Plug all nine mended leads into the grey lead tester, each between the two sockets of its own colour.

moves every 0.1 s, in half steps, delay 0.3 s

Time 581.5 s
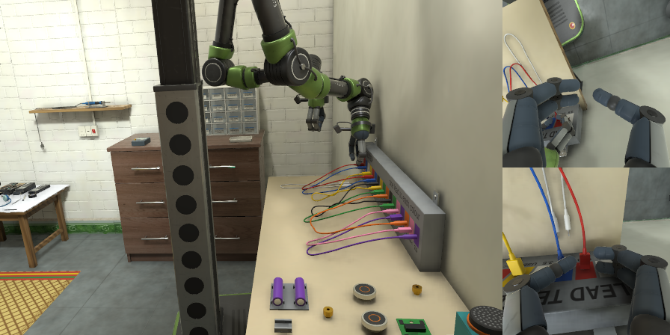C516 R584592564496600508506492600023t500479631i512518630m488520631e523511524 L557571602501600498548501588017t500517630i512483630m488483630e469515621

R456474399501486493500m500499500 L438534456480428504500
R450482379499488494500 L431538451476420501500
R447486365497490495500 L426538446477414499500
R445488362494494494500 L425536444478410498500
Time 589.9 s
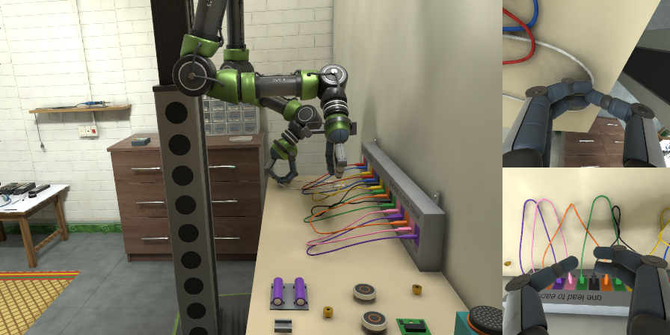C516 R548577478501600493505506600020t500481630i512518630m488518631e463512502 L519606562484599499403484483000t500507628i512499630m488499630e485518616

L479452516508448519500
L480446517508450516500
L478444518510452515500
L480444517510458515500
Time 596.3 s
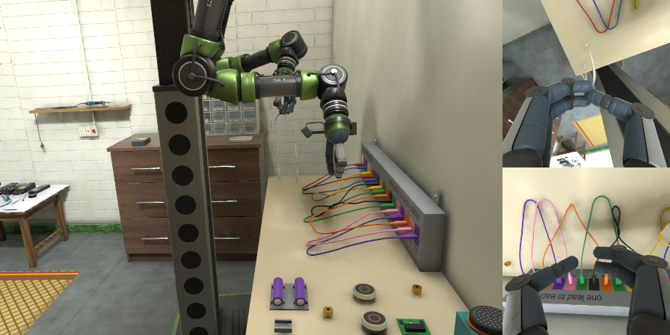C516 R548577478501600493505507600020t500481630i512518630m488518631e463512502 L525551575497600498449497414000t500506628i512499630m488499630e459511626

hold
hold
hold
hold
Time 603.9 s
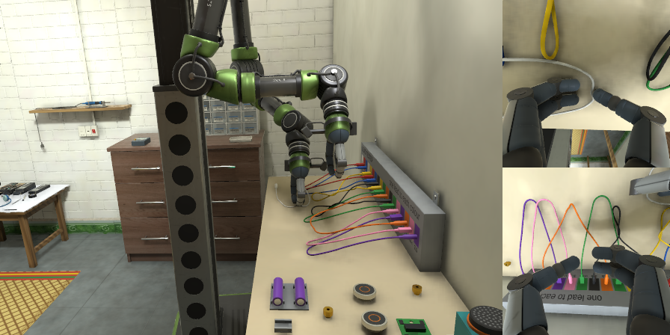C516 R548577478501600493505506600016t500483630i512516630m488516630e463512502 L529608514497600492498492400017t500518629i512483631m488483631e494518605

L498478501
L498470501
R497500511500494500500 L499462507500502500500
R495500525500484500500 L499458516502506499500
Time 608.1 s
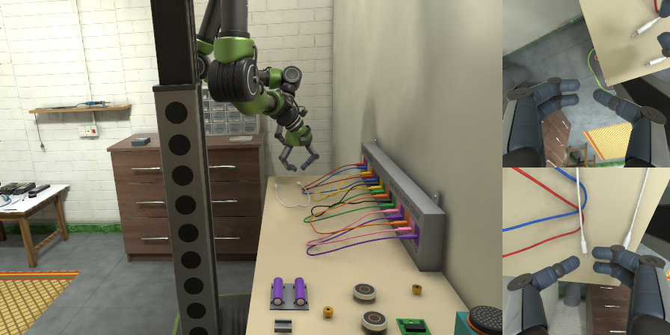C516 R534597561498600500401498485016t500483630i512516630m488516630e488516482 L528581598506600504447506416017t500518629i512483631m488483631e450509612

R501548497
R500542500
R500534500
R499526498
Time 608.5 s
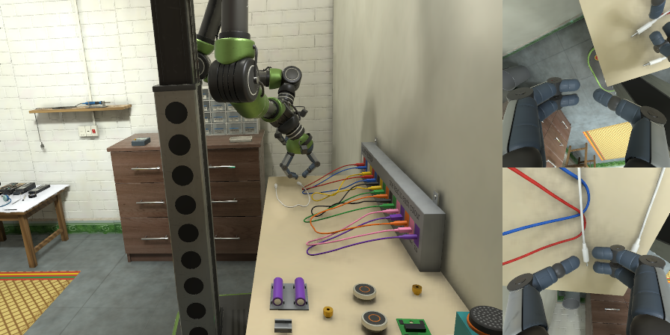C516 R535604561498600500401498485016t500483630i512516630m488516630e488516484 L528581598506600504447506416017t500518629i512483631m488483631e450509612

R500516500
hold
hold
R497506499
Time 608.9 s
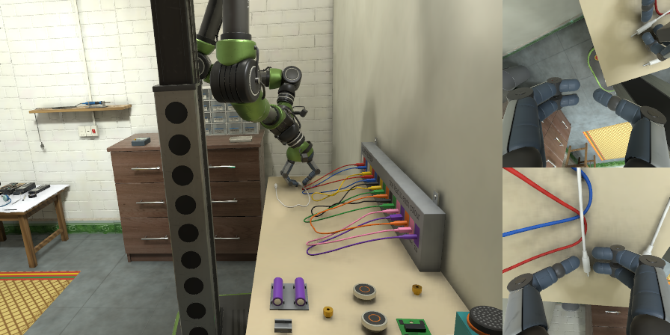C516 R535610561498600500401498484016t500483629i512516630m488516630e489517486 L528581598506600504447506416017t500518629i512483631m488483631e450509612

Rt500498502
Rt500497502
Rt500502502i500496500m500496500
R497506499499500503500t500503501i500495500m500495500
R497506499498500505500
R499508498499500514500t500503501i500495500m500495500
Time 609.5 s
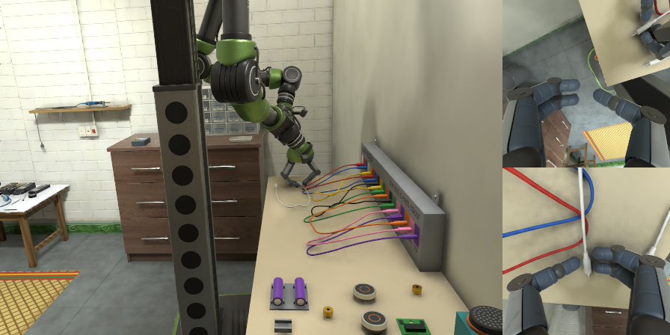C516 R535610561499600500401499485015t500484628i512516630m488516630e489517486 L528581598506600504447506416017t500518629i512483631m488483631e450509612

R499510498496500522500t500503501i500495500m500495500
R499510498495500530500t500498502i500495500m500498500
R499512498495500530500t500502499i500497498m500496498
R496512497497498524500t500511494i500490494m500489494
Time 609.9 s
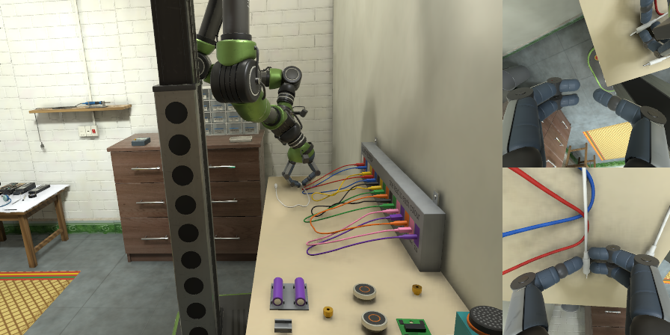C516 R536610561495600500401495484006t500488628i512510631m488511631e489517487 L528581598506600504447506416017t500518629i512483631m488483631e450509612

R496512497t500518488i500484489m500483489
Rt500519487i500483488m500482488
R496508497t500517488i500483489
R496508497498500501500t500515490i500484490m500483490
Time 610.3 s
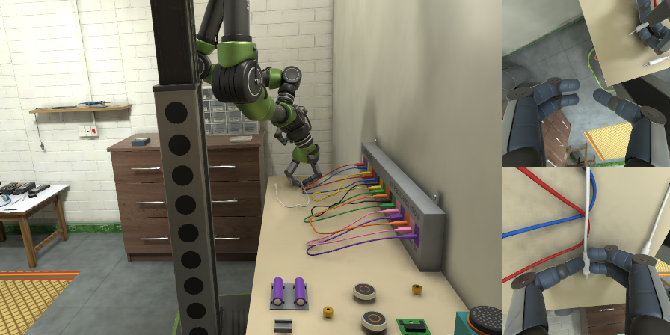C516 R536610561482598497403481484002t500490625i512509630m488510630e490517491 L528581598506600504447506416017t500518629i512483631m488483631e450509612

hold
hold
R498500496
R497494495
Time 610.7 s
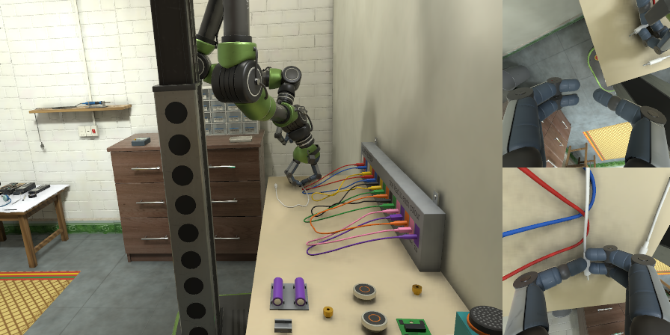C516 R536611561480598497403480484000t500492624i512507628m488509630e490518492 L528581598506600504447506416017t500518629i512483631m488483631e450509612

R497486495499500498500
R498478496500500496500
R497470499501500493500
R497464499503502492500t500517488i500485490m500483489
R504460498501514493500
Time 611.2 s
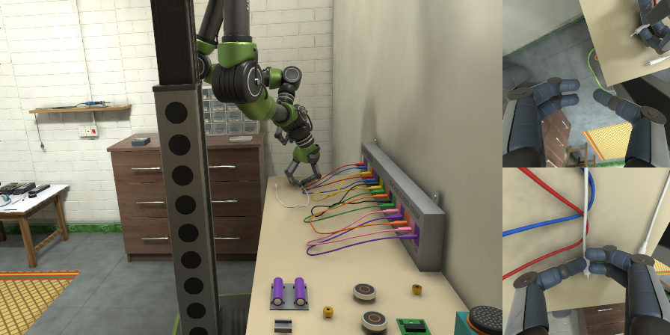C516 R535610561480598497403480484000t500492625i512507629m488509630e490518491 L528581598506600504447506416017t500518629i512483631m488483631e450509612

R510456497500526496500
R522448491499544498500
R532438488499558498500
R544424481497572499500
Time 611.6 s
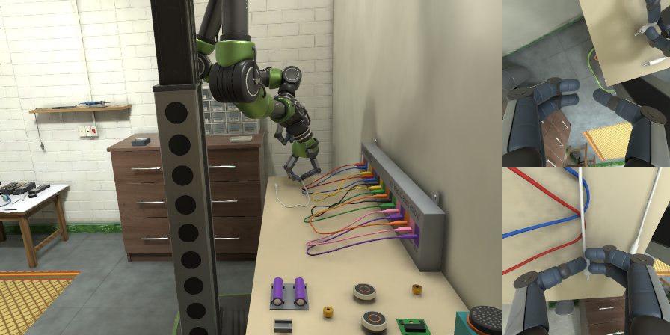C516 R535605560484599498402483486000t500492625i512507629m488509630e488517489 L528581598506600504447506416017t500518629i512483631m488483631e450509612

R556414477497582499500
R566412474497592499500
R572422473497596499500
R577444471497600499500
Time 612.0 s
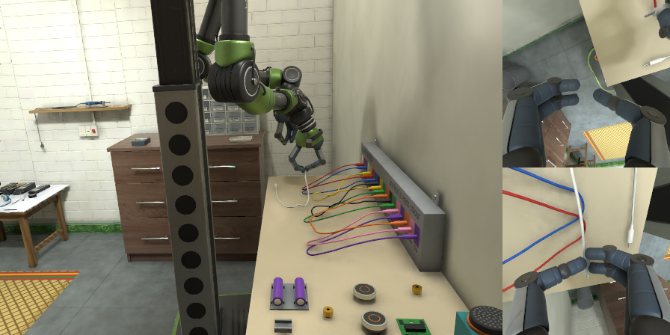C516 R541594559485599502403485518000t500492625i512507629m488509630e488517490 L528581598506600504447506416017t500518629i512483631m488483631e450509612

R581470469496602502500
R582500468496602502500
R581524469496600502500
R573542471496594502500
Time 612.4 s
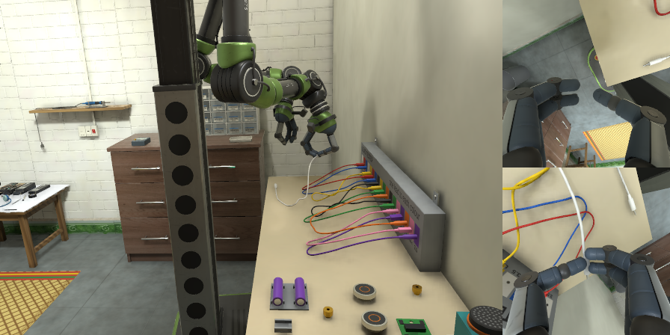C516 R551583555487599508421485559000t500492625i512507629m488509630e490518494 L528581598506600504447506416017t500518629i512483631m488483631e450509612

R564552475496586500500
R552552479496574500500
R541544483498560501500
R530534489498546501500
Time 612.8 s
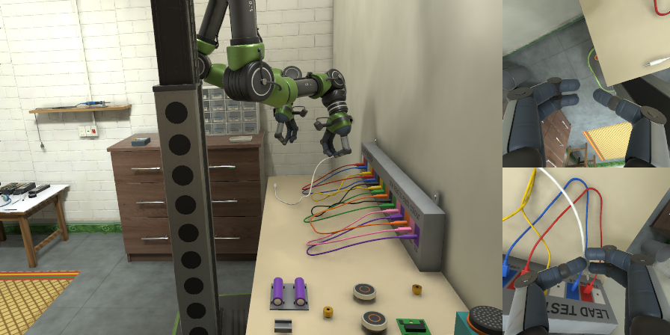C516 R563585551492599513463485592000t500492625i512507629m488509630e497518503 L528581598506600504447506416017t500518629i512483631m488483631e450509612

R520524491500532500500
R518516495500520500500
R514512497
R512508498
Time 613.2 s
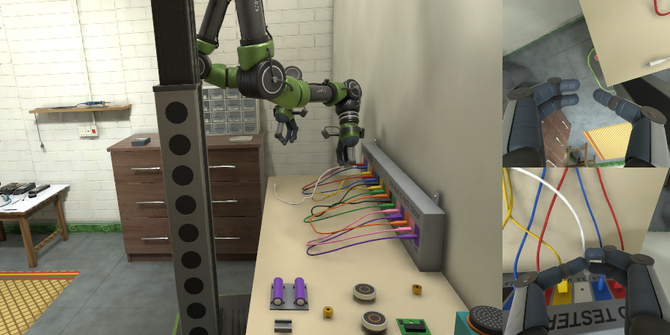C516 R571593548496599514501486599000t500492625i512507629m488509630e506517509 L529581598506600504447506416017t500518629i512483631m488483631e450509612

R508506498
hold
R502502499
hold
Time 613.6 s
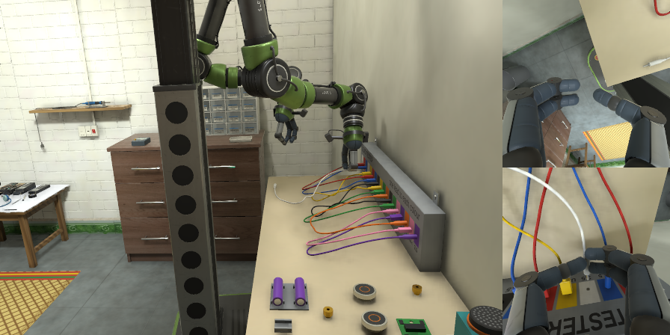C516 R574595548497599514507486599000t500492625i512507629m488509630e508517510 L528581598506600504447506416017t500518629i512483631m488483631e450509612

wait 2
R506500499501502497500
R514500497504504498500
R520500496505504497500
R523500497505504497500
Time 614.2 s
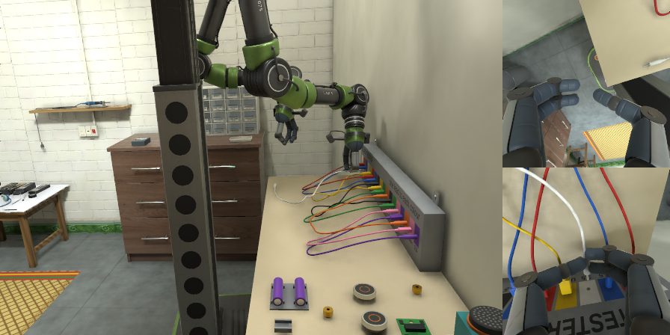C516 R575596547497599514507486599000t500492625i512507629m488509630e509517510 L529581598506600504447506416017t500518629i512483631m488483631e450509612

R521500498
R517500498
R515500499
R512502498
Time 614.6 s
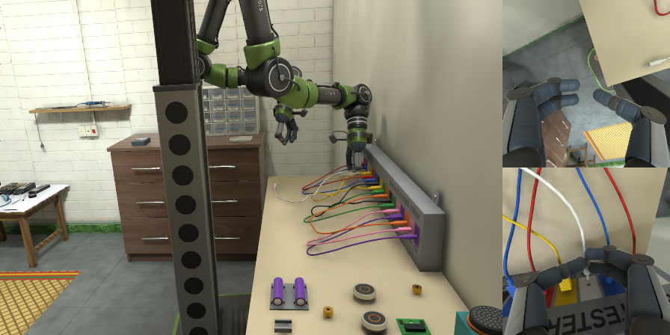C516 R578596547499599516509484598000t500492625i512507629m488509630e510516510 L529581598506600504447506416017t500518629i512483631m488483631e450509612

R511502499
hold
hold
hold
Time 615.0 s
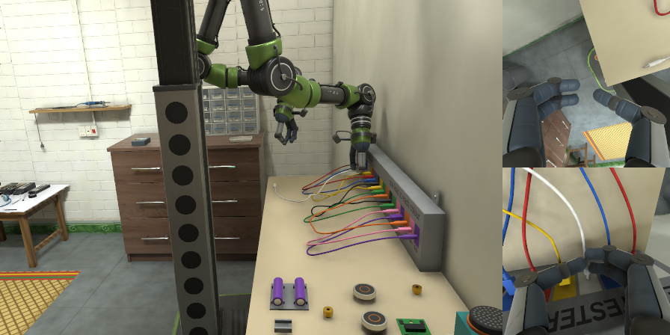C516 R580596547499599517509483598000t500492625i512507629m488509630e511516511 L528581598506600504447506416017t500518629i512483631m488483631e450509612

R506500499
R511500499496500500500
R517500498494500501500
R524500499493498499500
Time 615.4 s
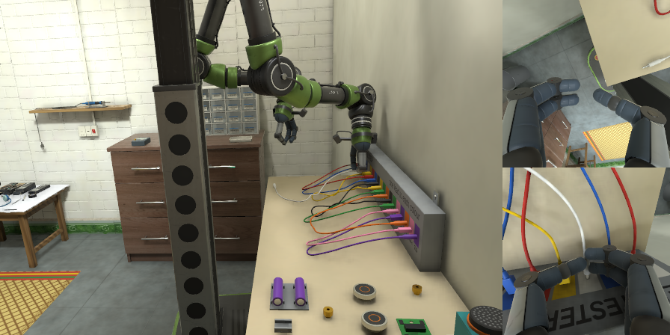C516 R580596547499599517509483598000t500492625i512507629m488509630e512516511 L528581598506600504447506416017t500518629i512483631m488483631e450509612

R528500497494496501500
R532500497
R535500497496496500500
R534500500
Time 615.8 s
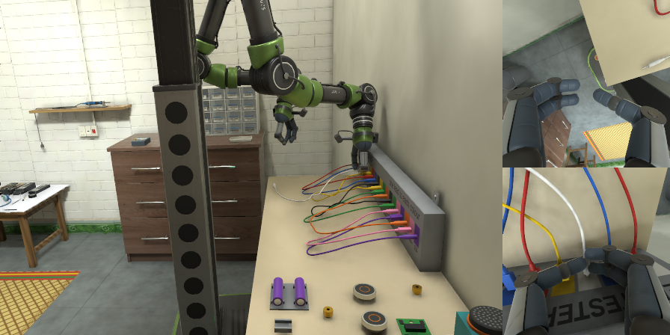C516 R581596547498599515508485599000t500492625i512507629m488509630e513516512 L528581598506600504447506416017t500518629i512483631m488483631e450509612

R531500499
R530500498
R529502496499502498500
hold
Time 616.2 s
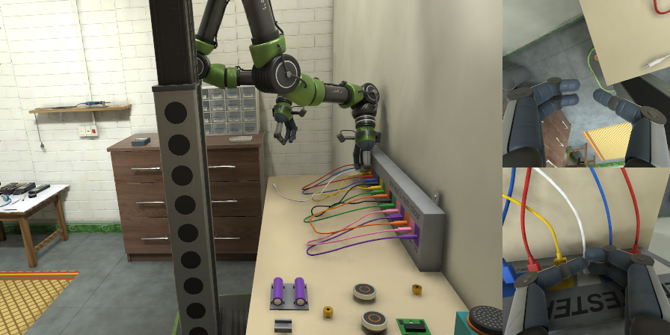C516 R583596547498599513506487599000t500492626i512507630m488509630e515515513 L528581598506600504447506416017t500518629i512483631m488483631e450509612

R525502496
R521502498
R520502499
hold
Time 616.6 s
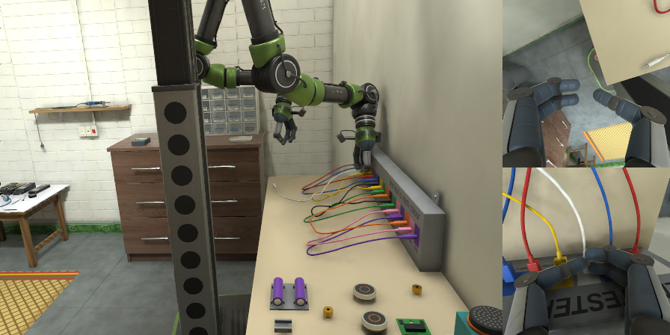C516 R583596547498599513505487599000t500492626i512507630m488509630e516515513 L527581598506600504447506416017t500518629i512483631m488483631e450509612

hold
hold
Rm500482489
Rt500512492i500489493m500488492
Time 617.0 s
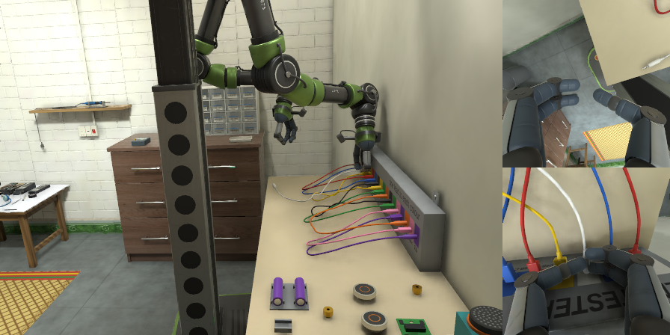C516 R583596547499599513505487599000t500492626i512507630m488509630e515515513 L528581598506600504447506416017t500518629i512483631m488483631e450509612

Rt500502499i500499498m500498497
Rt500494503i500506500m500505500
Rt500492504i500508501m500506501
Rt500491505i500508501m500506501
Rt500491505i500507502
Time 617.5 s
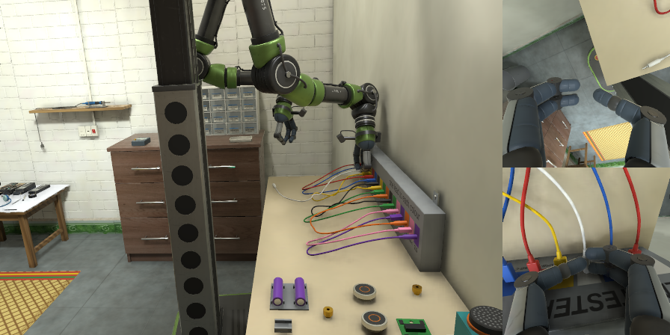C516 R583596547499599513505487599000t500492626i512508630m488509630e515515513 L528581598506600504447506416017t500518629i512483631m488483631e450509612

Rt500491505i500502501m500505502
R515502499t500490505i500499500m500506502
R504500500t500489506
R496500500t500489506m500506502
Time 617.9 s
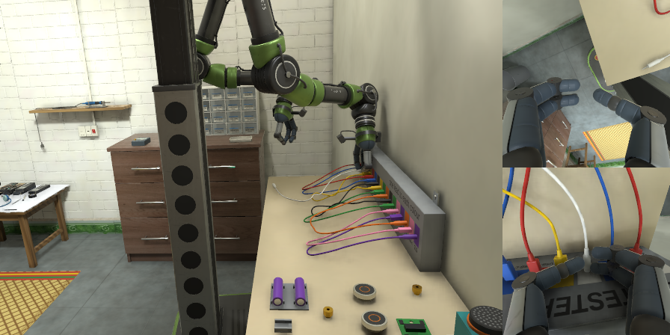C516 R584596546500599512505488599008t500489627i512516631m488512629e515515513 L528581598506600504447506416017t500518629i512483631m488483631e450509612

R491494500t500488506m500506502
R487488498
R485480497
R482472496m500501500 L498500496500502500500
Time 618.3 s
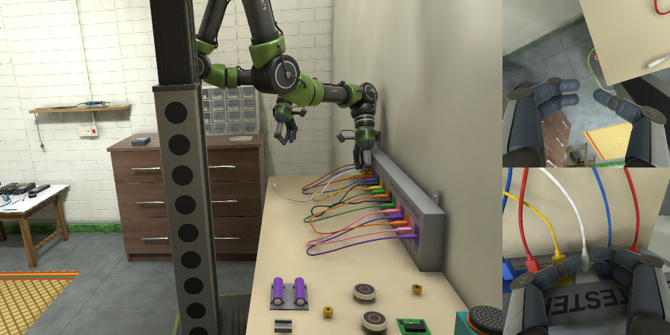C516 R584595547500599512505488599013t500486629i512515631m488515631e514515513 L528581598506600504447506416017t500518629i512483631m488483631e450509612

R477466490500496500500t500496501m500497499 L494502485500508500500
R470462482501492497500t500500499m500496499 L492504472500518500500
R462462463498486496500t500506497m500496499 L490508455500528500500
R456466442497482495500t500507497 L488512439498540501500
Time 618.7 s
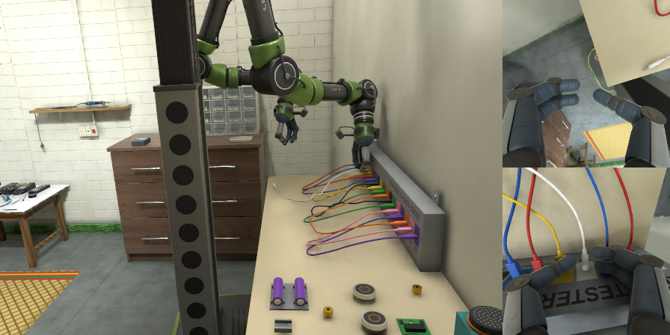C516 R582592547499599512506488599023t500477633i512515631m488519632e513516512 L529581598505600504446506416017t500518629i512483631m488483631e450509612

R448470414495480496500t500506498 L485516420499552503500
R439470394494480497500 L481520404499562503500
R435468381490484498500 L480522393499570503500
R433466377488486499500 L479528391499572503500
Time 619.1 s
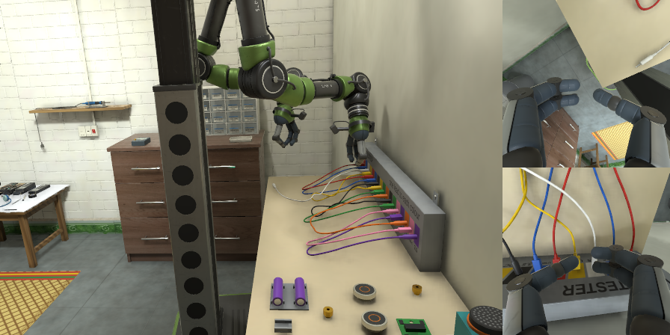C516 R575586539500599511497489599015t500483630i512515631m488515631e502518505 L527583589506600502431506428017t500518629i512483631m488483631e454510620

R437468384487488500500 L480536402500570504500
R443470397487490500500 L483542416500562504500
R452476414488492499500 L488544434500554504500
R462480432491494500500 L493540447500544504500
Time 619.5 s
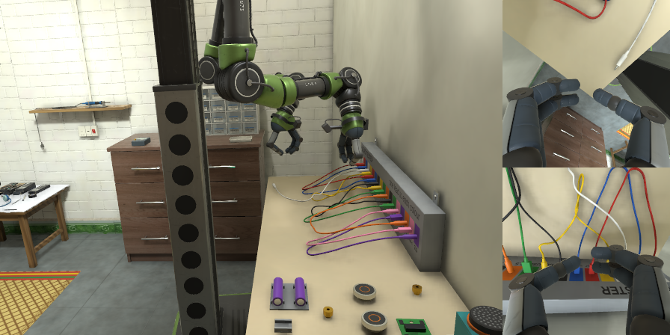C516 R567582523500600507489493599014t500484630i512515631m488515631e490518498 L525586575505600501411505454017t500518629i512483631m488483631e464513627

R471484450493496499500 L494532463500534504500
R479488464 L496524475499524503500
R486492478 L497514486499514503500
hold
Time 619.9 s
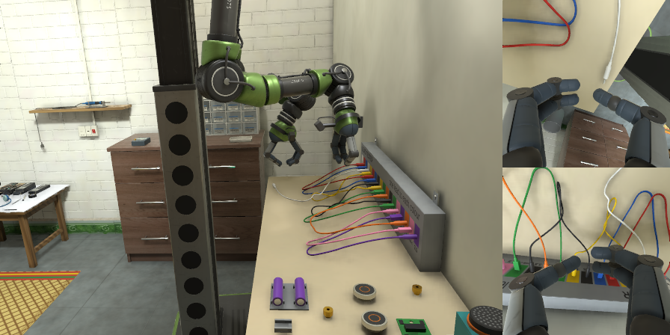C516 R560578509500600502485498599014t500484630i512515631m488515631e478516494 L523593564503600501402503481017t500518629i512483631m488483631e477516625

hold
hold
L500500500
hold
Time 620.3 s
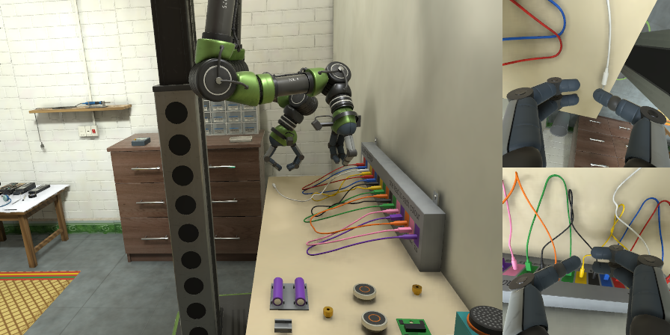C516 R558577505500600500484500599014t500484630i512515631m488515631e474515493 L523596562502600500401502490017t500518629i512483631m488483631e480517622

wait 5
B496500500
B486500500
R496498502 B476500500
B475500500
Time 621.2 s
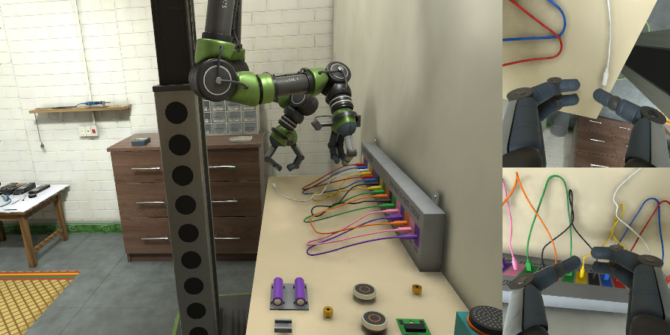C516 R558577505500600500484500599014t500484630i512515631m488515631e474515493 L523596561501600500401501490017t500518629i512483631m488483631e481517622

B485500500
hold
hold
hold
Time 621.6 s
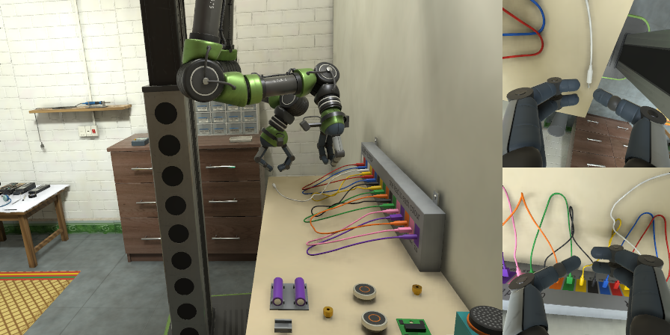C516 R548576505500600500484500599014t500484630i512515631m488515631e466515493 L513595561502600500401502490017t500518629i512483631m488483631e473517622

hold
hold
hold
hold
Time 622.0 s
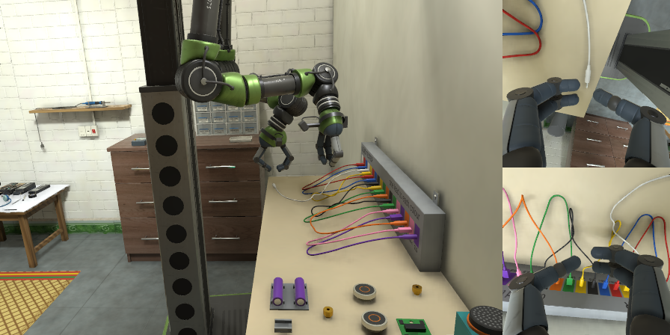C516 R550577505500600500484500599014t500484630i512515631m488515631e465516493 L515596561501600500401501490017t500518629i512483631m488483631e472517621

hold
hold
hold
hold
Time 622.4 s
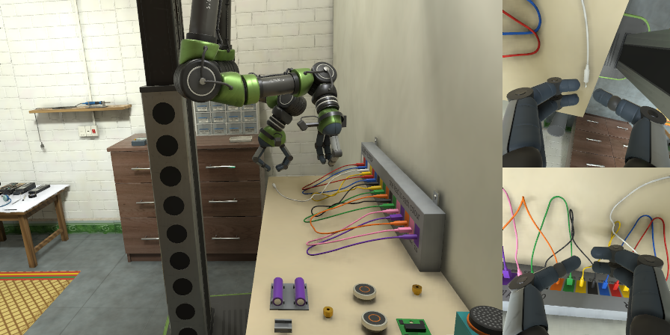C516 R548577505500600500484500599014t500484630i512515631m488515631e465515493 L513596561502600500401502490017t500518629i512483631m488483631e472517622

hold
hold
L496508497
L497518495
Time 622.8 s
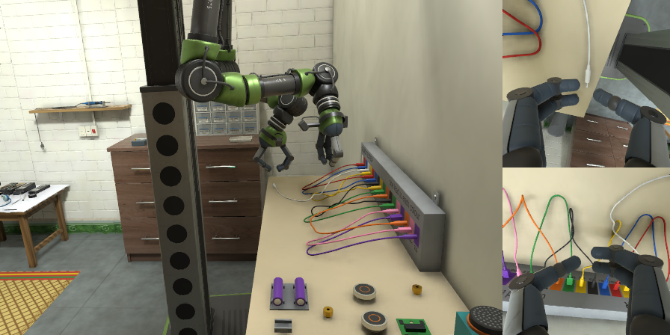C516 R549577505500600500484500599014t500484630i512515631m488515631e465515493 L514596561501600500401501490017t500518629i512483631m488483631e472517621

L500530491
L500540491500498500500
L501548493
L500552496
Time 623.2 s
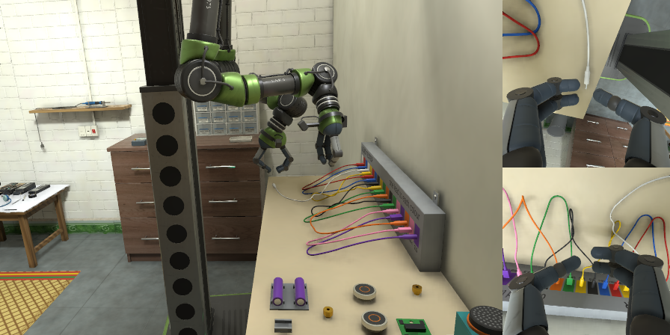C516 R549577505500600500484500599014t500484630i512515631m488515631e465515493 L514597561502600500401502490017t500518629i512483631m488483631e472517621

L498548496
L497544499
L498534501
L498526501
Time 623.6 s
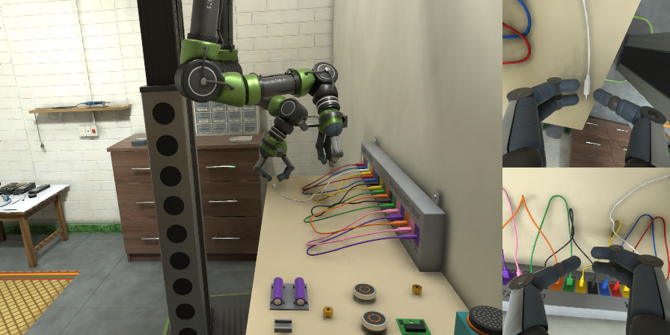C516 R549577505500600500484500599014t500484630i512515631m488515631e465515493 L514605559501600500401501489017t500518629i512483631m488483631e474517619

hold
L500508500
L500506500
Lt500501502
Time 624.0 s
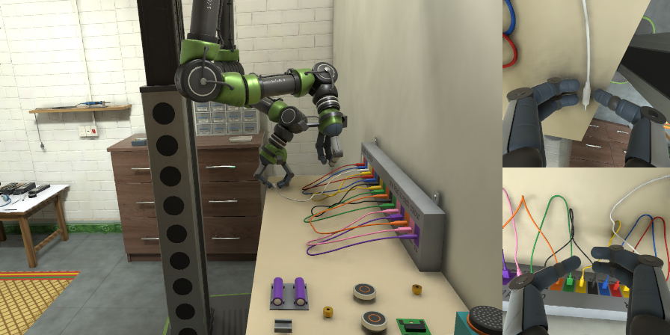C516 R549577505500600500484500599014t500484630i512515631m488515631e465515493 L514610559501600500401501489017t500518629i512483631m488483631e476518617

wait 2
L500506500501500497500t500497502i500505500m500505500
L500506500501500493500
L500508500501500486500t500497501i500505500m500505500
L498510501501500477500t500497502i500505500m500505500
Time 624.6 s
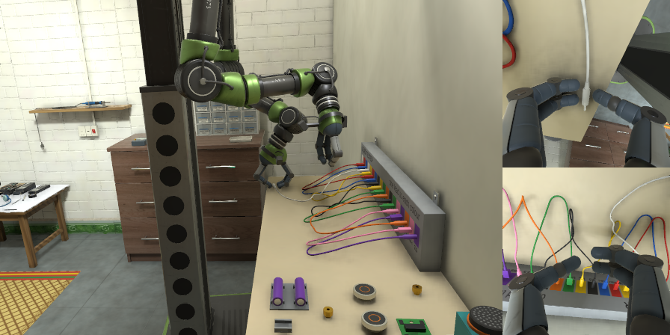C516 R549577505500600500484500599014t500484630i512515631m488515631e465515493 L514610559501600500401501489016t500517628i512483631m488483631e476518617

L498512501503500471500t500497502i500505500m500505500
L498512501502500470500t500497502i500505500m500505500
L501512502503500476500t500499500i500504498m500504498
Lt500491494i500511493m500511493
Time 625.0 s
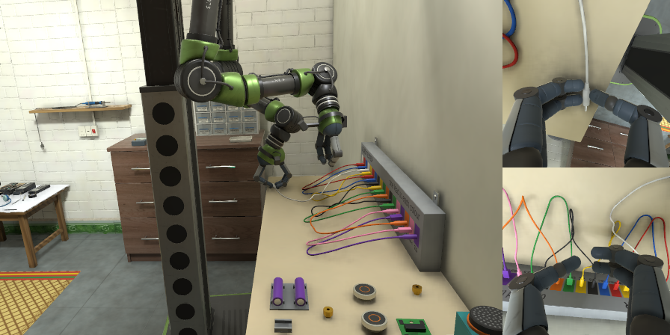C516 R549577505500600500484500599014t500484630i512515631m488515631e465515493 L514610559508600501401508489005t500512627i512489631m488489631e475517619

Lt500483488i500517489m500517489
Lt500482487i500519488m500519488
Li500518489m500518489
Lt500484489
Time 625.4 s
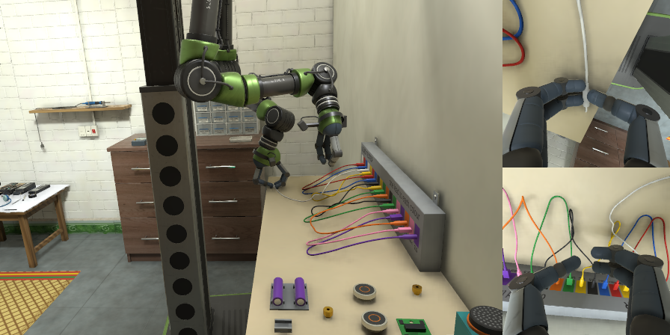C516 R549577505500600500484500599014t500484630i512515631m488515631e465515493 L514610559520598502403520489001t500509625i512491630m488491630e473517623

L499506503
L499500503
L499492503
L499486503501500502500
L499478503500500504500
